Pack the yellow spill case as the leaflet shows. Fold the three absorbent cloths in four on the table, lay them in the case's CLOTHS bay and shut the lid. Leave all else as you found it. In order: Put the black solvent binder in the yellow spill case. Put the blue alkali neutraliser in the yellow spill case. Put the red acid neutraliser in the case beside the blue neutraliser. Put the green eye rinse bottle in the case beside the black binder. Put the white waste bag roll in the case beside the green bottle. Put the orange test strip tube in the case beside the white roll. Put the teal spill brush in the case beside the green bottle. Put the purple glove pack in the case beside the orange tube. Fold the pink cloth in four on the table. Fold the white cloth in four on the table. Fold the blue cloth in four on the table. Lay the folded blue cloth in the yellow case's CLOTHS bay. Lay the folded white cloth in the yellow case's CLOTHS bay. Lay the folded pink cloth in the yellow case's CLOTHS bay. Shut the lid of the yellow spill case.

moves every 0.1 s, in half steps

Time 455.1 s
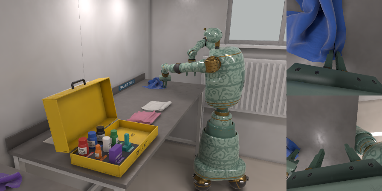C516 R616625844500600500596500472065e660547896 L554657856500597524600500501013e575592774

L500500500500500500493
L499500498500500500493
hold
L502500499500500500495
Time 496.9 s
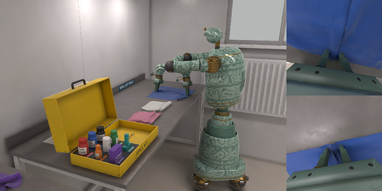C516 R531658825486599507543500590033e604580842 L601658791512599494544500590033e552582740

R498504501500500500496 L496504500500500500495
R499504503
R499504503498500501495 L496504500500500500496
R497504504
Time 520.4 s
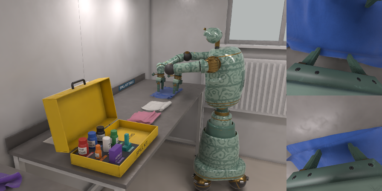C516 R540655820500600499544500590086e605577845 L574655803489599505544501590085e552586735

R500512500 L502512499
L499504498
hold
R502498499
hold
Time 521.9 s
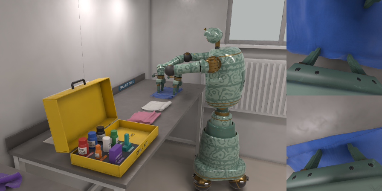C516 R540658820500600500544500590083e604579844 L574657803489599506544500590085e552589735

R500506500
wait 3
R500506500498500501503
hold
hold
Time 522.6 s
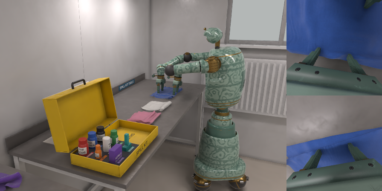C516 R540658820500600500544500590086e604579844 L574657803489599506544500590085e552589735

R500506500498500501497
hold
hold
R502506499 L502506499498500501496
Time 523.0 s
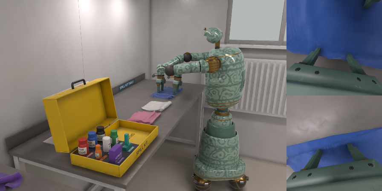C516 R540658820499600500544500590083e604579844 L574657803489599506544500590085e552589735

R504506498497500499494 L502506499498500501490
L504506498
R504506498500500500495 L503506496498500501497
L503506496
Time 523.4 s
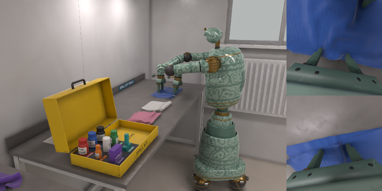C516 R541658820500600501544500590072e604579844 L575657803489599506544500590072e552589735

R504506498497500499496 L503506496498500501496
R505506497497500499500 L503506496
R505506497498500501496 L503506496497500499495
hold
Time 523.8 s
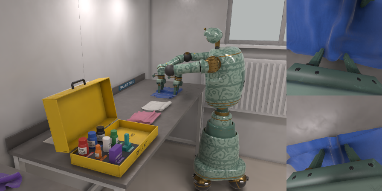C516 R541658820499600500544500590064e605579845 L575657803489599506544500590063e552589735

R504506498499500498495 L503506496498500501496
R505506496
R505506496497500499496 L503506496498502501495
L505506496
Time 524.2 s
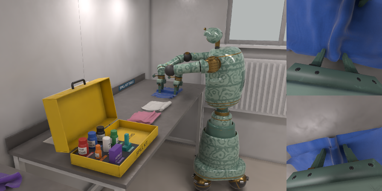C516 R542658819500600500544500590055e605579845 L575657803489599506544500590055e552589735

R504506498500500500495 L505506497499500498496
R505506497
R505506497497500499496 L503506496498500501496
R505506497497500499500
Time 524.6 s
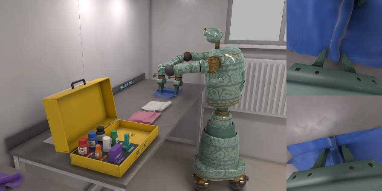C516 R542658819500600500544500590046e605578846 L576657803489599506544499590047e552589735

R504506498500500500496 L503506496498500501495
R504506498 L505506496
R504506498497500499495 L505506496499500498496
R505506497
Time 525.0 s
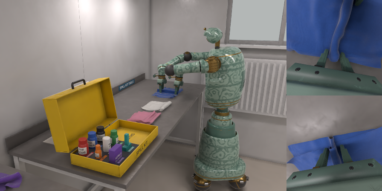C516 R543658819499600500544500590037e605578846 L576657802489599506544499590038e552589734

R504506498499500498496 L504506498498500501495
R504506498
R504506498500500500496 L503506496497500499496
R505506497 L505506496
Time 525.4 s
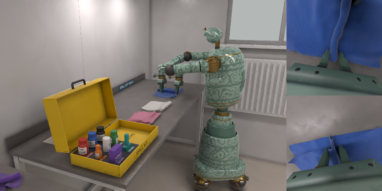C516 R543658819500600500544500590029e605578846 L577657802489599506544500590029e552589735

R504506498498502501495 L503506496500500500495
R504506498 L503506496
R504506498499500498496 L503506496498500501496
R505506497 L503506496
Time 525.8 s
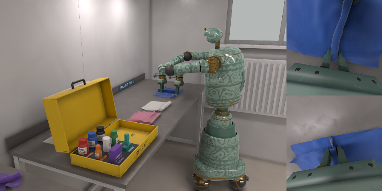C516 R543658819499600500544500590021e605578847 L577657802488599506544500590021e552589735

R505506497500500500490 L503506496499502498490
R504506498500500500490 L505506496499502498490
R504506498499500498494 L505506497498500501494
R504506498499500498494 L504506498498500501494
